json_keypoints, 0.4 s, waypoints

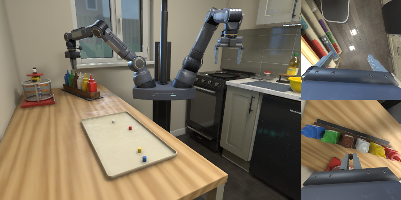R -26 -703 218, 1 1 -100, 36 93 1, 13. L 431 308 305, 0 0 -100, 0 100 0, 110. Base. Camera 1427 -101 395, -96 0 -29, 0 100 0
{"right": {"points": [-27.0, -703.3, 337.9, -32.1, -717.8, 217.8, -20.3, -687.2, 218.0]}, "left": {"points": [431.3, 308.0, 425.2, 431.0, 373.0, 305.2, 431.0, 243.0, 305.2]}, "base": [0.0, 0.0, 0.000]}

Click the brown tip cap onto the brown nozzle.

{"right": {"points": [-55.2, -706.7, 333.6, -59.2, -715.2, 213.6, -51.6, -696.7, 213.7]}, "left": {"points": [431.2, 307.8, 425.3, 430.9, 372.8, 305.3, 431.0, 242.8, 305.3]}, "base": [0.1, 0.0, 0.000]}
